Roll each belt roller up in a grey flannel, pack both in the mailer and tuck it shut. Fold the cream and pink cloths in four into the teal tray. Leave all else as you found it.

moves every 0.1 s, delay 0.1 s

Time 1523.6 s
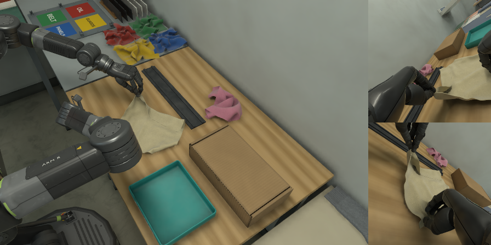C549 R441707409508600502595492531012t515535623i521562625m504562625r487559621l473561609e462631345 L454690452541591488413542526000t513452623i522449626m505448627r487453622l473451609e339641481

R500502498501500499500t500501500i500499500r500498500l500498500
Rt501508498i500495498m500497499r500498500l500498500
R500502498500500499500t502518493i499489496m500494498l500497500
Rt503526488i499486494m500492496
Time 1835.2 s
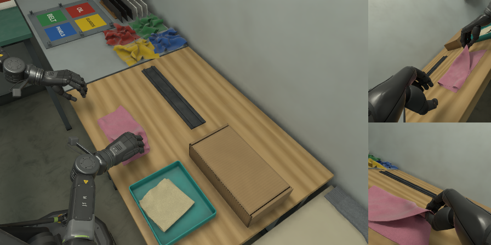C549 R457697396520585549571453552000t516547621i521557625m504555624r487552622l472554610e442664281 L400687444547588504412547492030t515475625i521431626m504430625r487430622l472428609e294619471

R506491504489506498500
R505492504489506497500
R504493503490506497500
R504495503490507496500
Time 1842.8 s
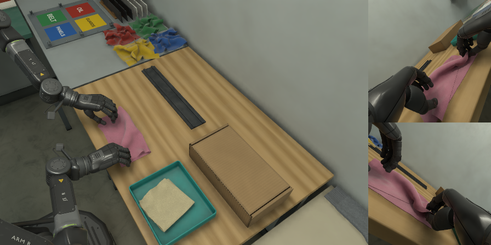C549 R447707388547583530569444546000t516547621i521557625m504555624r487552622l472554610e438671289 L428702427541591499409541501028t515474625i521432626m504431625r487431622l472429609e334630473

R499500499
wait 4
R500500499
R500501499
R500502499
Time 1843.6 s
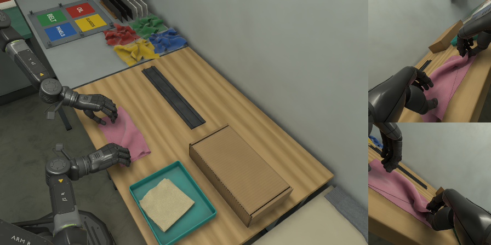C549 R447708388547583530569444546000t516547621i521557625m504555624r487552622l472554610e437671289 L428702427541591499409541501028t515474625i521432626m504431625r487431622l472429609e334630473

R499502500
R499503500
R499503499501501501500
R500503499
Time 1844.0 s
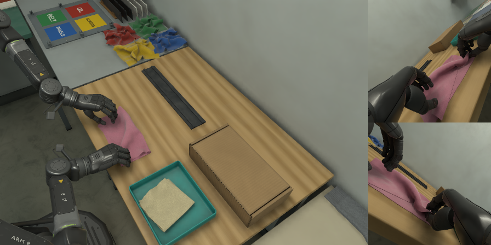C549 R447708388547583531569444545000t516547621i521557625m504555624r487552622l472554610e437672289 L428702426541591499409541501028t515474625i521432626m504431625r487431622l472429609e334630473

R500499500500500500500
hold
hold
hold
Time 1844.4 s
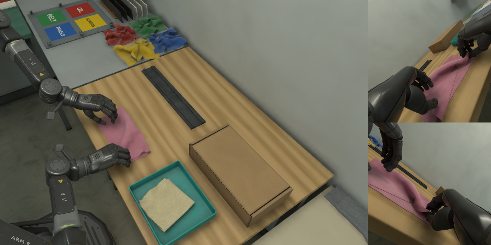C549 R447708388547583531569444545000t516547621i521557625m504555624r487552622l472554610e437672289 L428702426541591499409541501028t515474625i521432626m504431625r487431622l472429609e334630473

hold
hold
R500500499
R500501499
R500502499
hold
hold
R500502499
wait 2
L500500500
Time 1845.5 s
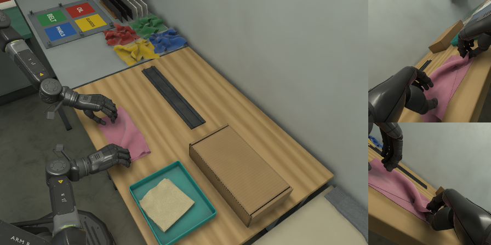C549 R447708388547582531569443545000t516547621i521557625m504555624r487552622l472554610e437672289 L428702426541591499409541501028t515474625i521432626m504431625r487431622l472429609e334630473

R500503499 L500501500
L500503500
L500503499
L500503499
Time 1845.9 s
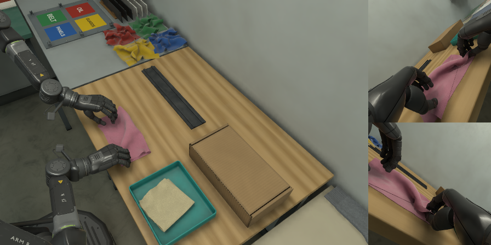C549 R447708388548582531569443545000t516547621i521557625m504555624r487552622l472554610e437672289 L428703427541591499409541502028t515474625i521432626m504431625r487431622l472429609e334631473

L500503500
L500503500
L500503500
L501503499
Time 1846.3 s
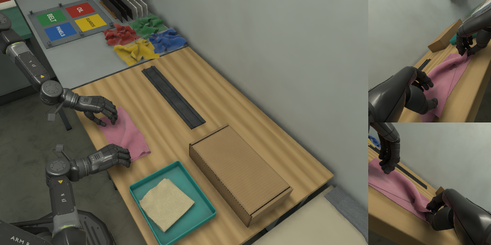C549 R447708388548582531569443545000t516547621i521557625m504555624r487552622l472554610e437672289 L428705427541591499409541501028t515474625i521432626m504431625r487431622l472429609e334632473

L501503499
L500503500t500501500
L500499500
Lt500503500
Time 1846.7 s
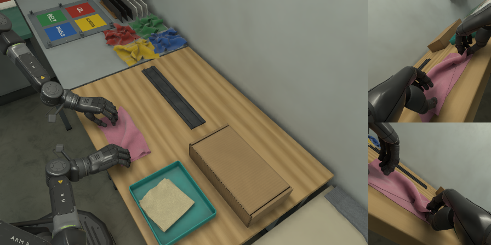C549 R447708388548582531569443545000t516547621i522557625m504555624r487552622l472554610e437672289 L428705427541591499409541501026t515473624i521432626m504431625r487431622l472429609e334632473

Lt500503500
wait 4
L499500501
L499501502
L499501503
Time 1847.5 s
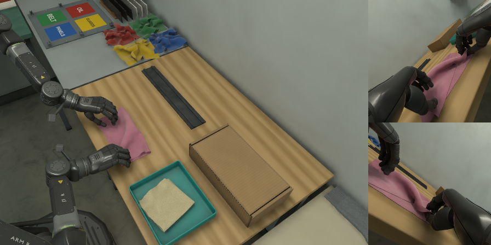C549 R447708388548582531569443545000t516547621i522557625m504555624r487552622l472554610e437672289 L428705427541591499409541501028t515474624i521432626m504431625r487431622l472429609e334632473

L499501504
L499501504t499503501
L499500504
L499500504
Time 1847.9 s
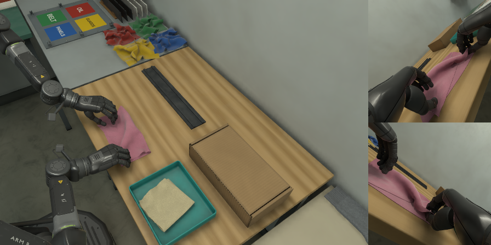C549 R447708388548582531569443545000t516547621i522557625m504555624r487552622l472554610e437672289 L427705428541591499409541501027t516473624i521432626m504431625r487431622l472429609e333632473

L499501504
L499501504t498504501
L499501504
hold
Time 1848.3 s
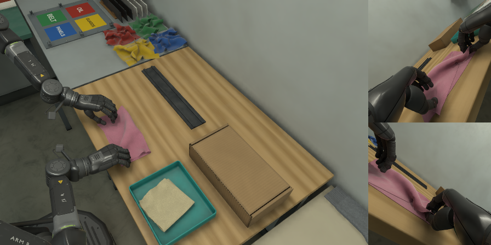C549 R447708388548582531569443545000t516547621i522557625m504555624r487552622l472554610e437672289 L427705430541591499409541501026t516473624i521432626m504431625r487431622l472429609e331632473

Lt497505501
hold
Lt497506500
hold
L500501501
L499501502t497506501
L498500503t497506501
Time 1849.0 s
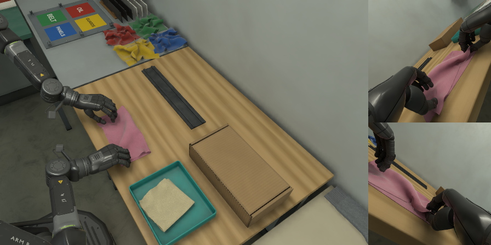C549 R447708388548582531569443545000t516547621i522557625m504555624r487552622l472554610e437672289 L427705430541591499409541501027t515474624i521432626m504431625r487431622l472429609e331632473

L498500503
L498501503
L498501503
L498500503
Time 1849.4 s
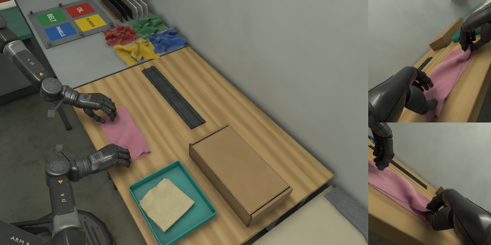C549 R447708388548582531569443545000t516547621i522557625m504555624r487552622l472554610e437672289 L426705431541591499409541501028t514475624i521432626m504431625r487431622l472429609e330631473

L498500503
L499501503
L499501502500500501500
L498500503
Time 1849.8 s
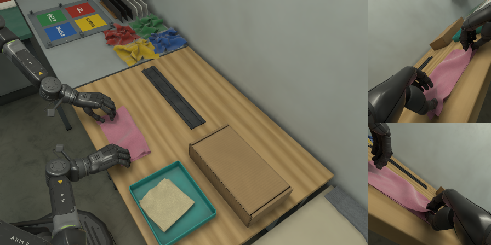C549 R447708388548582531569443545000t516547621i522557625m504555624r487552622l472554610e437672289 L425705432540591499409540501029t514475625i521432626m504431625r487431622l472429609e329631474

L498500503t499505500
Lt499504500
L499500501
hold
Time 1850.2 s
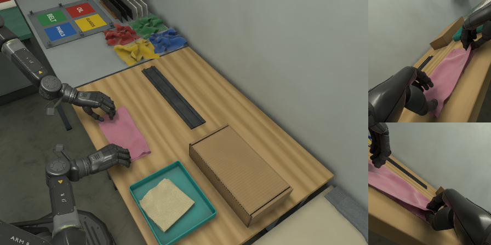C549 R447708388548582531569443545000t516547621i522557625m504555624r487552622l472554610e437672289 L424705433540592499408540501029t514476624i521432626m504431625r487431622l472429609e328630474

R500502499 L500500500
Lt500503501
R500503499 Lt500502501
hold
R500499500500500500500 Lt500502500
R500498500501500498500 Lt500502500
R500497500503500496500
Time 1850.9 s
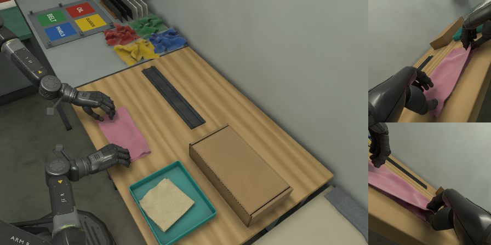C549 R447708388549582531568442544000t516547621i521557625m504555624r487552622l472554610e436672289 L424705434540592499408540501029t514476624i521432626m504431625r487431622l472429609e328630474

R500495499504500495500
R500494500503500495500t502512495
R501495500502500496500t501505498i499492497m500498500r500502500l500502500 Lt500501500
R500497500t500494502i499499499m500503501r500506500l500505500
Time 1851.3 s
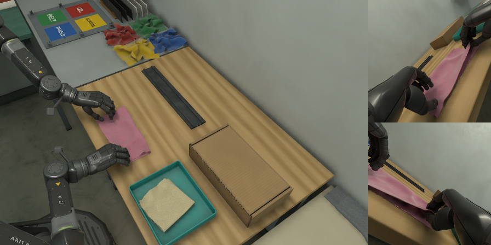C549 R447706388554577535564436542000t516547621i521557625m504555624r487552622l472554610e436673288 L424705434540592499408540501029t514476624i521432626m504431625r487431622l472429609e328630474

R500497499501500499500t499488503i500503500m500505501r500508500 Lt501501500
R500498499501500499500t499486503i500504500m500506501r500507500l500507500
R500498499501500499500t500487502i500506501m500506501r500506500l500506500
R499499499501500499500t500494500i500503500m500503500l500506500
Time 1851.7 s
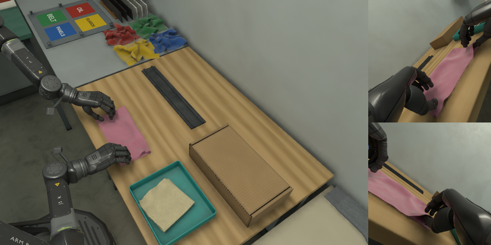C549 R447705388555576536563435541013t515533624i521561625m504561625r487561622l473562610e435673288 L424705434540592499408540501029t515475624i521432626m504431625r487431622l472429609e328630474

R499498499t500495500i500505500m500504500r500505500l500506500
R498499498t500497500i500503500 Lt500501501
R497498497t500496500i500503500m500503500r500503500l500503500
R495499495i500502500m500502500r500502500l500502500 Lt500500501
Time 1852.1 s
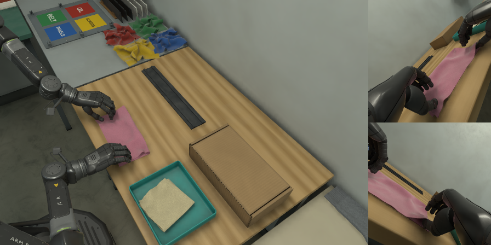C549 R446705388555575536563434541021t515529624i521565625m504565625r487565622l473567610e435673288 L424705434540592499408540501028t515475625i521432626m504431625r487431622l472429609e328630474

R492499493t500497500
R490499492m500501500r500501500
R490499492t500498501l500501500e499500496 Lt501501500
R490499492t500497501i500501500m500501500r500501500
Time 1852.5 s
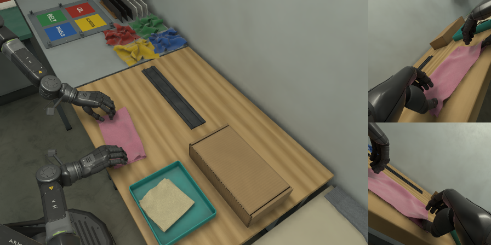C549 R442705385555575536563434541024t515527624i521566625m504566625r487567622l473569610e434674286 L424705433540592499408540501027t515474625i521432626m504431625r487431622l472429609e328630474

R493498493 Lt500502500
R495498495500499500500t500496500i500502500m500502500r500503500l500502500 Lt500502500
R499494498499497502500t499496500
R501489500497496504500t499495500i500503500m500503500r500503500l500504500 Lt499503500
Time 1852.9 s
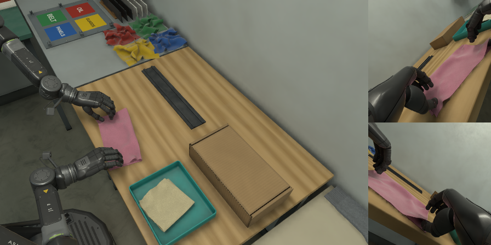C549 R440704383554576537563435542029t515524624i521568625m504568625r487569622l473571610e434673284 L424705434540592499408540501027t516474625i521432626m504431625r487431622l472429609e328630474

R503484501496494505500t499498500
R503482500495492506500t500498500i500503500m500504500r500503500l500504500
R503483500496492506500 Lt499502500
R501487500497494504500
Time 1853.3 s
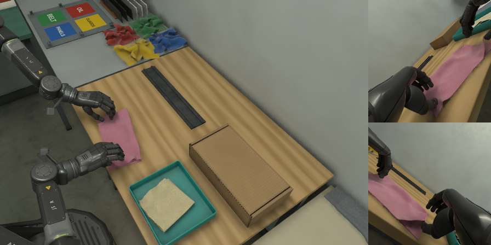C549 R441697383544582536563443552035t515521624i521571625m504572625r487572622l473575610e439667281 L424705433540592499408540501028t515475624i521432626m504431625r487431622l472429609e328630474

hold
R500497500
R500499500500500501500
hold
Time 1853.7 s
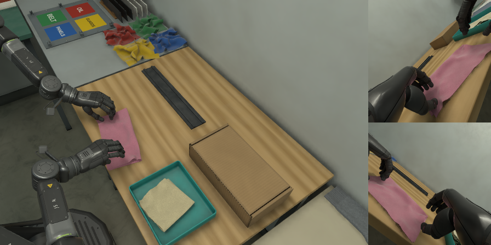C549 R441696383541583536563445555036t515521624i521572625m504573625r487573622l473575610e440666281 L424705433540592499408540501028t515475624i521432626m504431625r487431622l472429609e328631474

R500500499500500500500
R500500499
hold
L500498500
L500496500
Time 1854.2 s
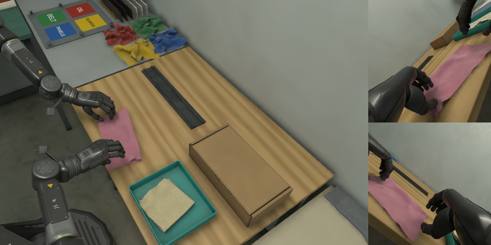C549 R441696383541583536563445555036t515521624i521572625m504573625r487573622l473575610e440666281 L424705433540592499408540501028t515475624i521432626m504431625r487431622l472429609e328630474

L500493499501500499500
L500490499t500499500
L500489499
L500489500
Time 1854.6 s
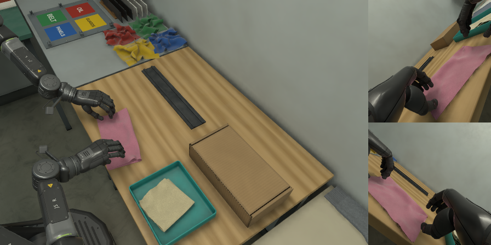C549 R441696383541583536563445555036t515521624i521572625m504573625r487573622l473575610e440666281 L424702434541591500409541502029t515476624i521432626m504431625r487431622l472429609e327629474

L497487502
L493485506500501500500
L488483512500503500500
L483481518500504500500
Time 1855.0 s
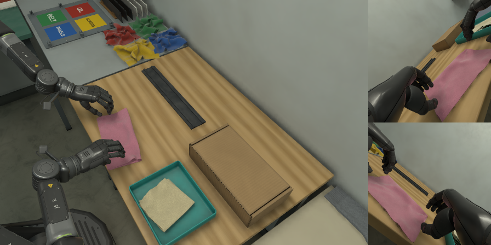C549 R441696383541583536563445555036t515521624i521572625m504573625r487573622l473575610e440666281 L423697435541591500409541503028t515475624i521432626m504431625r487431622l472429609e322624475

L480481522500505500500
L479482521500505500500
L481484518500504500500
L486487515500503500500
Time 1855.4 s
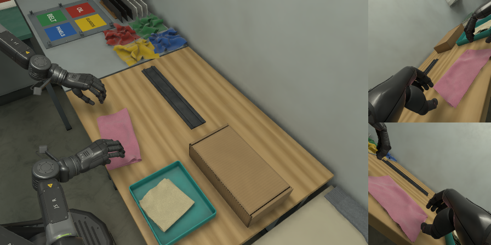C549 R441696383541583536563445555036t515521624i521572625m504573625r487573622l473575610e440666281 L414690444541591497409541509028t515475624i521432626m504431625r487431622l472429609e308618475

L492492509499502500500
hold
hold
hold
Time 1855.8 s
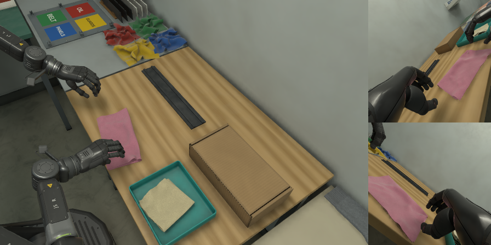C549 R441696383542583536563445555036t515521624i521572625m504573625r487573622l473575610e440666280 L411687447541591495410541511028t515475624i521432626m504431625r487431622l472429609e305616474

hold
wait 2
L501500500
hold
hold
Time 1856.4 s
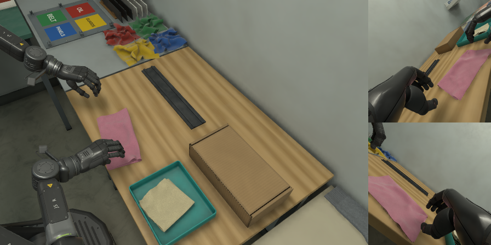C549 R441696383542583536563445555036t515521624i521572625m504573625r487573622l473575610e440666281 L411687448541591495409541511028t515475624i521432626m504431625r487431622l472429609e305616474

hold
R500498501499498501500t500499500i500502500m500501500r501502500l500501500
R501497502498495502500t500498500i500503500m500502500l500502500
R502497504497492502500t500497500i500504500m500503500r500503500l500503500
R502496504496491503500t500498500i500502500m500502500
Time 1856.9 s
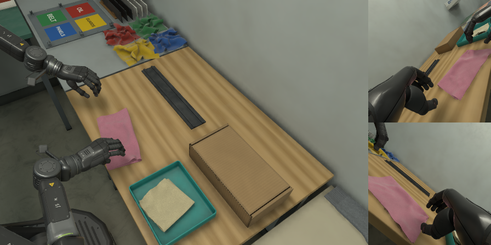C549 R441695384538585536560448560040t515519624i521575625m504575625r488575622l473577610e442664280 L411687448541591495409541511028t515475624i521432626m504431625r487431622l472429609e305616474

R502495505496489504500t500497500i500503500m500503500r500503500l500503500
R502495506495488504500 L500499499
R503496507495487504500t500496500i500503500m500503500r500503500l499503500
R503496508494487504500t500498500
